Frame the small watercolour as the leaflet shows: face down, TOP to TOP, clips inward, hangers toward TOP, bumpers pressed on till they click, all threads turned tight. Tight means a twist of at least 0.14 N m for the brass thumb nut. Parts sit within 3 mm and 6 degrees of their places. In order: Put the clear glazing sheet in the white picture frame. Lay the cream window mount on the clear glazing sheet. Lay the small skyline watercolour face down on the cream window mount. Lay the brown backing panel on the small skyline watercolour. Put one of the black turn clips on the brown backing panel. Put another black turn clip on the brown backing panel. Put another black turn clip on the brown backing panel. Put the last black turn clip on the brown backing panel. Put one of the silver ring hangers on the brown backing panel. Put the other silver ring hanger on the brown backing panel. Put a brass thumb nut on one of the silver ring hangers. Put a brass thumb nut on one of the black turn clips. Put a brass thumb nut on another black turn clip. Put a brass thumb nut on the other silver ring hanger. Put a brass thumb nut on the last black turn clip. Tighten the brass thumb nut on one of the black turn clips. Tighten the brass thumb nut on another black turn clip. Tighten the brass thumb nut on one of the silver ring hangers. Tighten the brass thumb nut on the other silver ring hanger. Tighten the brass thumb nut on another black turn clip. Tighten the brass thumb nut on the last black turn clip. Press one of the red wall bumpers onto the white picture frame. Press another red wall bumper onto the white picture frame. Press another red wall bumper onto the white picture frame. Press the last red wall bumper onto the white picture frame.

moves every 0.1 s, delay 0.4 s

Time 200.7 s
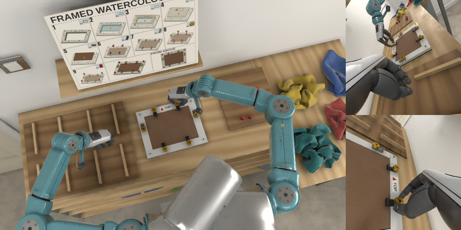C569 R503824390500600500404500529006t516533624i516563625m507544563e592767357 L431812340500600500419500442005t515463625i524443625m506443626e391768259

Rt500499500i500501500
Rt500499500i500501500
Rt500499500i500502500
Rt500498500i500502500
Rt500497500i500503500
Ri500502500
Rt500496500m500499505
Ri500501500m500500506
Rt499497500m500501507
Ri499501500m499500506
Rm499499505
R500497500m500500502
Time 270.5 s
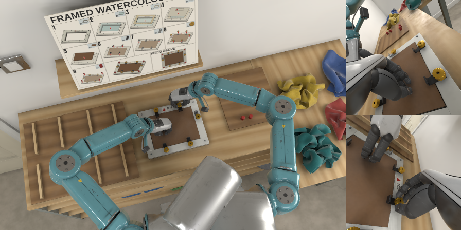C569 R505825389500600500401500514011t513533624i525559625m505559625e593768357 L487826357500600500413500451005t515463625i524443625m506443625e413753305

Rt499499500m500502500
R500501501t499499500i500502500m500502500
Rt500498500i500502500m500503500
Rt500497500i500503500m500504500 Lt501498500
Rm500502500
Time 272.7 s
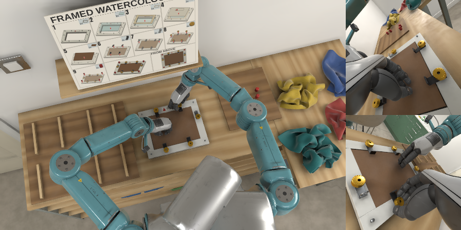C569 R505825389499600500425500434022t515528624i524565625m506565625e568774356 L487826357500600500413500451005t516463624i524444625m506443625e413753305

R501501501500501500500i500495500m500496500 Lt500498500
Rt500504500i500494500m500496500
R500501501500501500500t500504499i499497499m500498499
R500501502500503499500t501513495i498494497m500494497e503496501
R500501502499510500500t503522491i497490495m500491495
R500500501499518500500t503523491i498489496m500490495
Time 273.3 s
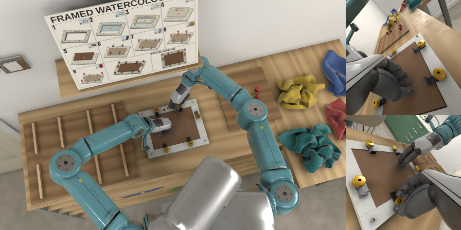C569 R505825389500600501424500435016t515531624i524561626m506562625e569773356 L487826357500600500413500451005t515464624i524444625m506443625e413753305

R500500501500523501500i498488496m499489495
R499500501500524500500
R499500502500524500500t507522492
R499500502500524501500e525493500
R500500502500524501500
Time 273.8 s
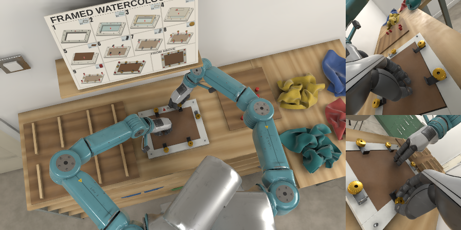C569 R506825389501600500414501449012t513534623i524560625m507562625e575773357 L487826357500600500413500451005t515464624i524444625m506443625e413753305

R500500501500524500500t510522492
R500500501500524500500t511519493i497489496m500492497
R500500501500522501500t511522492i497488496
R500500502500514501500m500491496
hold
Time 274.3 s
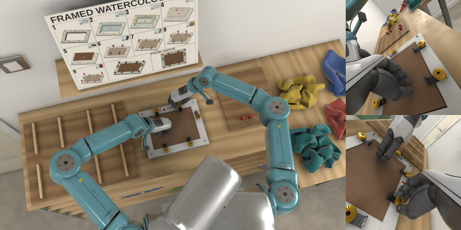C569 R505825389500600500400500490011t510534623i525560625m505560624e588771357 L487826357500600500413500451005t515463624i524444625m506443625e413753305

Rm500489495
hold
hold
R500501502500495500500t508527488i496487494m500487494
R500500502500490500500t507522492i497490496m500490496 Lt500499500
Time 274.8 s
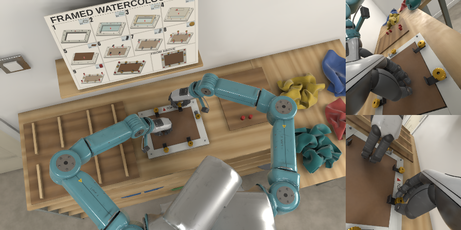C569 R505825388500600501401500515011t514534624i525558625m505561625e594768357 L487826357500600500413500451005t515463624i524444625m506443625e413753305

R500501502499492499500t502507498i499496499m500496499
Rt499499500i501500500m500501500
R500501501500499500500t499498500i500501500m500501500
Rt500498500i500502500m500502500
Rt500498500i499502500m500502500
Rt500496500i500506500m500505500
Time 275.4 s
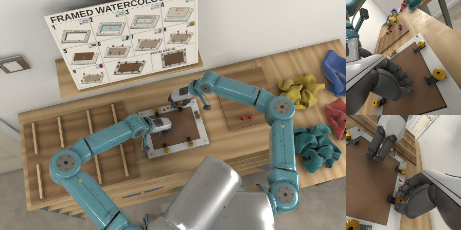C569 R506825389500600500400500505012t514534624i525560625m505561625e593769357 L487826357500600500413500451005t515463624i524444625m506443625e413753305

Rt501496500i499506500m500505500
Ri499505500m501503500
Ri499501500m501500500
hold
Rt501499501i499499500
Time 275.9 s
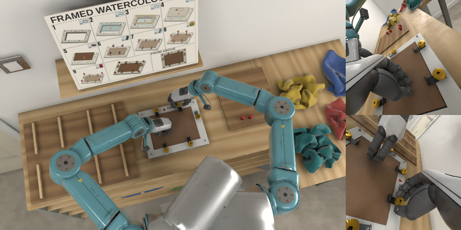C569 R506825389500600501400500505021t514529624i525565625m505566625e593770357 L487826357500600500413500451005t515463624i524444625m506443625e413753305

R499500501
R499497501
R500493501 L500508499
R500490501 L500497499
R500488499e501490501 L500485498t501502500i500496500m500497500
R502491487e507489500 L502483489501501499500t501509500i500491500m500491500
R506496473500499499500 L504490475500502500500t500509500m500492500
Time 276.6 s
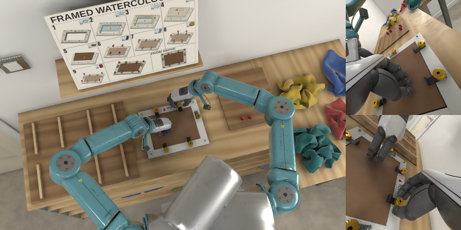C569 R505824389500600501400500505025t515527625i524567625m506567625e592769357 L487826357500600500413500451005t515463624i524444625m506443625e413753305

R508500462500498499500 L507496465500503500500e493490489
R508502458499498500500 L508498462500503500500e494489489
R505508469 L506501469500503500500
R503515484499499500500 L504504479
R501518495 L502508490
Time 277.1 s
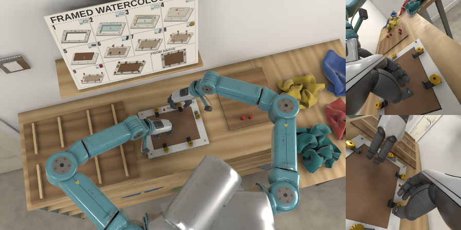C569 R506820383500600501400500504025t515527625i524567625m506567625e596765357 L488821351500600500412500452018t515469624i524436625m506436625e411750302

R500514499 L501509497
R500510500 L500509499
R500509500 L500509500
R500510500 L500506501
hold
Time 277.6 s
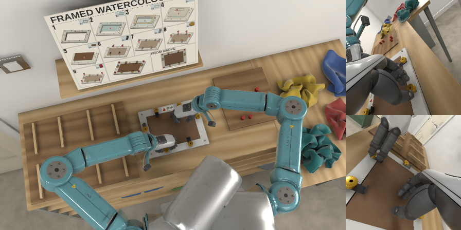C569 R509825370500600500400500502025t515527625i524567625m506567625e602766356 L491822338500600501410500456022t515472624i524435625m506435625e409748298

hold
Rt500501500
hold
hold
L499501501
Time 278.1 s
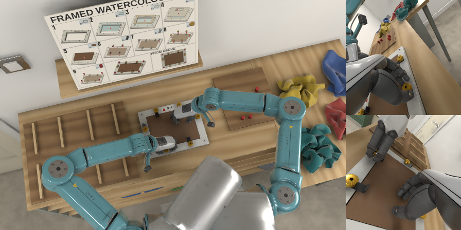C569 R508826370501600500400501502025t515526625i524566625m506567625e601767356 L491825338500600500410500456022t515472624i524435625m506435625e409750299

Ri501501500 L499501502
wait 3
L499500501t500495500i500503500m500504500
L499499501500501500500
Rt499502499 Lt500495500i500503500m500505500
Lt500501500i500504500m500505500
Rt499502500i499501501 L500500501499501500500m501500500
R502509500t499501500 L499501501499503500500t500498499i500499500m500501499
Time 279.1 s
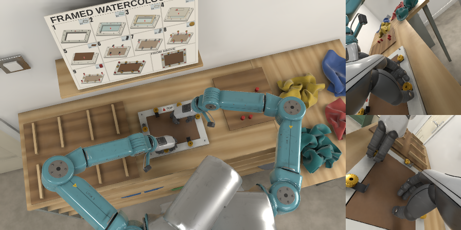C569 R508826370501600500400501502025t516526624i524567625m506567625e601767356 L491825338500600500410500456020t515471624i524435625m506435625e409750299

Rt500505500i499499500m500498500 L499501501500510500500t501488497i499502499m500504498
Rt501509498i500496499m500496499 L499501501500518500500t502480494i498507497m499509496
Rt501508498 L500501501500522500500t502478493i498510497m499511496
Rt501506499i500498500m500499500 L501500500500524500500t500483494i499509497m500509496
Rt500503500m500501500 L501500500500524500500t499481493i499509497m500509496
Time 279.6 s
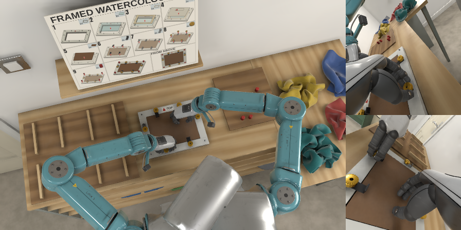C569 R508826370500600500400500502025t515526624i524566625m506567625e601767356 L491825338500600500409500458016t515470625i524439625m507438625e409750299

Rt500499501i500502501 L501500500500524500500t498479492i499511496
Rm500502501 L501500500500524500500t498477491i498512496m500510495e508510511
Rt500498501 L500500500500524500500i498511496
Rt500497501i500503501 L500500500500524500500
L500500499500524500500t497477491
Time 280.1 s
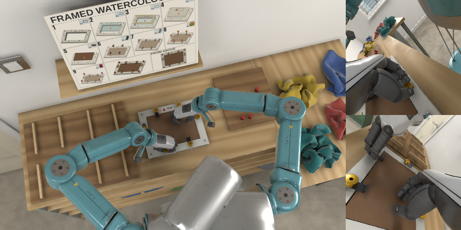C569 R508826370500600500400500502017t516531623i524563625m506564624e601767356 L490825338500600500400500495012t518467624i524439625m506441625e410757302

L500500499500524500500e515503514
L500500500500523501500
L500500501500515501500t494477491
Rt500496501
hold
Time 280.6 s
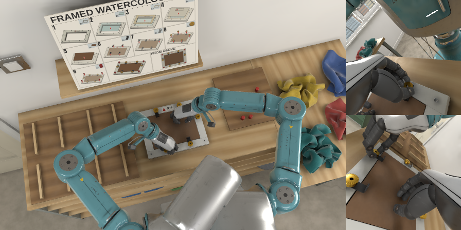C569 R508826370500600500400500502018t516532623i523563625m506565625e601767356 L490825338501600500407500537011t519467624i524439625m506441625e415762307

hold
L500500501500492500500t493472488i498511496m499513494
L499500500500486500500t495478491i498509497m500510495
L499500500500489500500t498493498i499503499m500504499
Lt502501500i500499500m501500500
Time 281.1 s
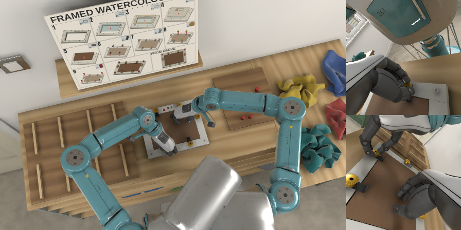C569 R508826370500600500400500502018t516531623i523563625m506565625e601767356 L490825338500600500417500556011t520466624i524440624m506440625e419763311

L500501501t502502500i500498500m500500499
Lt501502500i500498500m500499500
Lt500502500i500498500m500498500
Li500498500m500498500
hold
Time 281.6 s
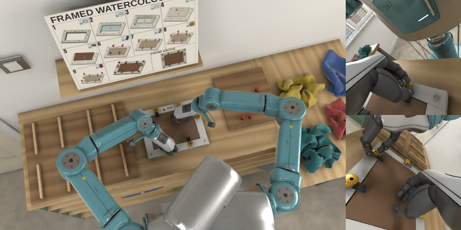C569 R508826370500600500400500502018t516531623i523563625m506565625e601767356 L490825338500600500410500544012t519467624i524440624m506439625e416762309

Li500501500
Lt500501500m500499500
L500500501500497500500t498501500i500500501
L500500501500484500500t497501500i500498501e492493492
L500500501500469500500t497501500
L500500501500459500500t497501500
L500501501500455500500i500499500m501499500e489470483
L501500501500460500500
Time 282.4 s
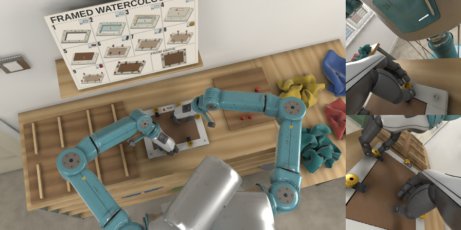C569 R508826370500600500400500502018t516531623i523563625m506565625e601767356 L490825338500600500409500542019t520470624i524437625m506436625e416762308

L501499501500470499500
L501500500499483499500e503482498
hold
hold
hold
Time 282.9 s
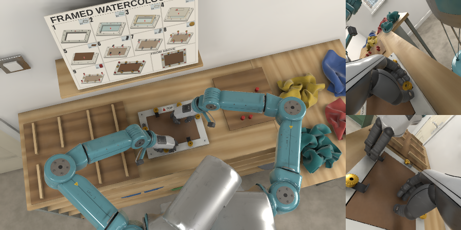C569 R508826370500600500400500502018t516531623i523563625m506565625e601767356 L490825338499600500403499476021t516471624i524435625m507435625e410750301

Lt500495500i500505500m500505500
L499501501500501500500
Lt500495500i500505500m500505500
Lt500498500i500501500m500501500
L500501501500501500500t500490497i499505498m499504498
L500501501500503500500t501481493i498510496m499509496
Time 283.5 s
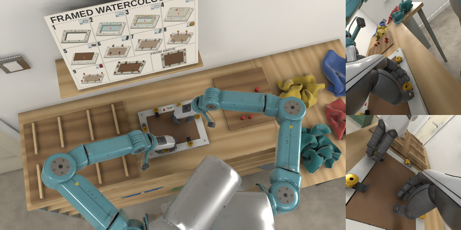C569 R508826370500600500400500502018t516531623i523563625m506565625e601767356 L491825338500600500407499462020t516471624i524436625m507435625e411746300

L500501502500511500500t502475490i497512495m499511494
L500500502500520500500
L500500502500525500500t502476491i498513496m499511496
L500500501500527499500
L501500501500527499500m500510496e506517510
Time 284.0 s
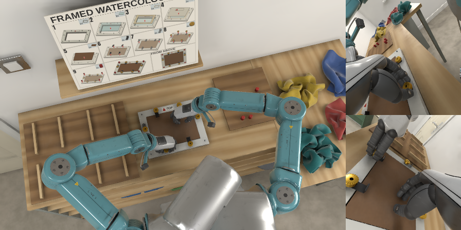C569 R508826370500600500400500502018t516531623i523563625m506565625e601767356 L490825338500600500406500465014t516468624i524439625m506439625e410746300

L501500501500527500500
L501500500500526500500t497478491
L500500500499526500500
L500500499499527500500e516505515
L500500499500525500500t493478492i497514495m500507497
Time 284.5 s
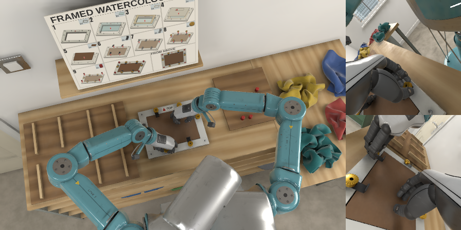C569 R508826370500600500400500502018t516531623i523563625m506565625e601767356 L490825338500600500400500507010t519466624i525440625m505441625e411757303

L500500499500516500500
Lt491479491
L500500499500502501500
hold
Lt490478491m501506497
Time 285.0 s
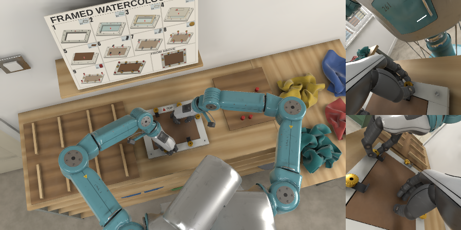C569 R508826370500600500400500502018t516531623i523563625m506565625e601767356 L491825338501600500414501551009t522465624i525439626m505443624e418761310

hold
hold
Lt489478491
hold
hold
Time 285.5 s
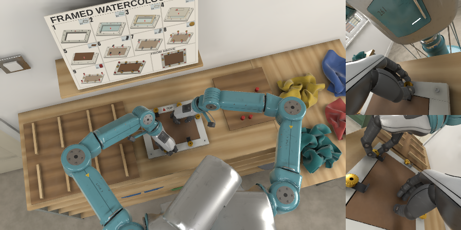C569 R508826370500600500400500502018t516531623i523563625m506565625e601767356 L491825338500600500417500555009t521466624i525439626m505443624e419761311

L499500500500489500500t491472487i496516493m501508495
L499500500500480500500t497479492i497513495m500507497
L499500500500484500500t498493498i499504499m500503499
Lt502501500i500499500m500501500
Lt502502500i500498500m500500499
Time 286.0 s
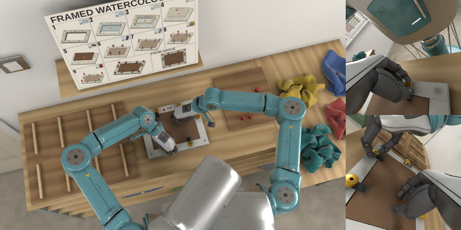C569 R508826370500600500400500502018t516531623i523563625m506565625e601767356 L491825338500600500417500555010t519466624i525439626m505442624e419761311

Lt501502500i500498500m500499500
Lt500502500i500498500m500498500
Lt500505500i500495500m500494500
Lt498504500i499496500m501493500
Lm501493500
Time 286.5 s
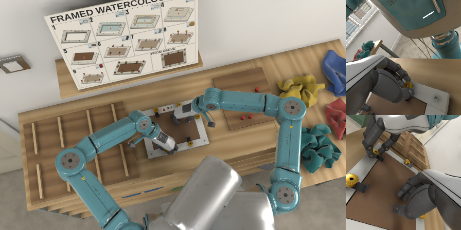C569 R508826370500600500400500502018t516531623i523563625m506565625e601767356 L490825338500600500407500537014t519468624i525438626m505441625e415761308

Lt497501500i499500500m501498500
hold
hold
L500500501
L500497501
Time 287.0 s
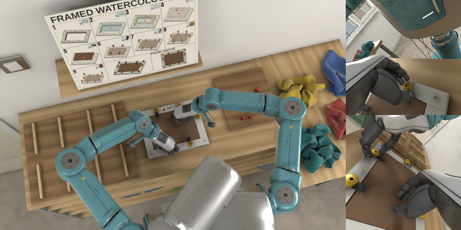C569 R508826370500600500400500502018t516531623i523563625m506565625e601767356 L490825338500600500407500538025t517473624i524433626m506432625e415761308

R501507500 L500493501e501493500
R501495500 L500489501
R502484500500499499500t500500501i500501500m500499500 L499488501500497500500t500497500i500504500m500502501
R503483502500494500500t501511497i500494498m500494498 L495492504499483500500t500495500i500506500m500507501
R505491502500488500500t502523492i499488496m499488495 L492496508500467500500t500495500i500507500m500507500e483488481
R508498503500482500500t499502501i500497501m500497501 L489500511500457500500t500495500i500507500m500506500e482481477
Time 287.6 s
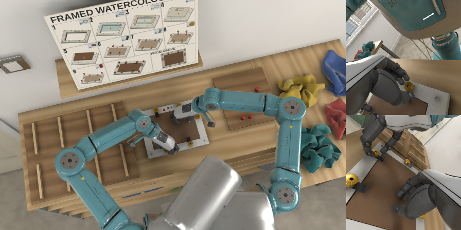C569 R508826370500600500400500502018t516531624i523563625m506565625e601767356 L490823338500600500407500538025t515473624i524433626m506433625e415759308

R509499503500479500500t499495503i501501502m500499502 L488500512500454500500t500496500m500504500e486475478
R508500503500481500500t499492504i501501502m501500503 L490499510500458500500t500496500m500503500e494472484
R506499502500484500500t500504499i500497499m500497499 L492499508500465499500t500496499i499503499m500503499e501471490
R507499502500486500500t499500500i500499500m500499500 L493500507500469499500t499499500i500500499m500501500e503477494
R507500502500486500500i500499500 L492500507499469500500t499499500e497494495
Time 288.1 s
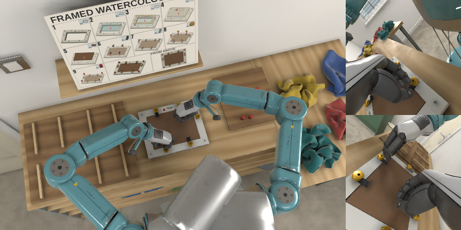C569 R511821371501600500402501482002t516541622i523558624m506558624e602767356 L487820342500600500401500489011t516467624i524442626m506440626e410753301

R506500503500485500500t500498501e496503500 L492500508499467500500e495506497
R506500503500485500500e491500502 L491500509500466500500
R508499503500483499500 L491499510501461500500
R509499503500480499500 L489500512501455500500
R509499503499478500500 L488500514500451500500
